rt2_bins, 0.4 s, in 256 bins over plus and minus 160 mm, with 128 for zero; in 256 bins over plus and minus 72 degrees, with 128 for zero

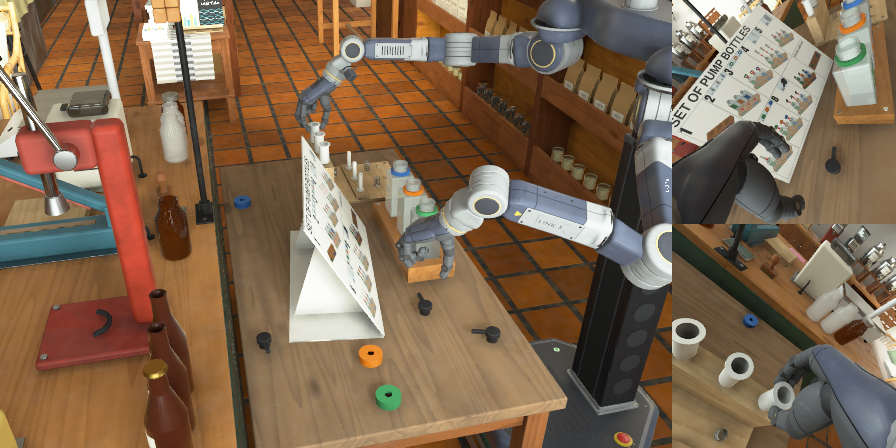R 626 -497 156, 0 0 -100, 100 0 0, 25, tips 15 26 124, 24 65 125, 6 66 125, -10 40 66, -21 39 60. L 536 217 145, 0 0 -100, -64 77 0, 57, tips 15 -11 124, 24 -83 126, 7 -83 126, -10 -40 66, -21 -39 60. Base. Camera 908 1175 861, -17 -84 -52, -98 21 -2

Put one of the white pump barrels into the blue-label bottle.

0 128 128 128 128 128 128 236 128 133 127 127 127 127 128 126 127 128 128 125 128 128 125 128 128 128 128 128 128 101 128 128 128 128 128 128 128 128 128 128 128 128 128 128 128 128 128 128
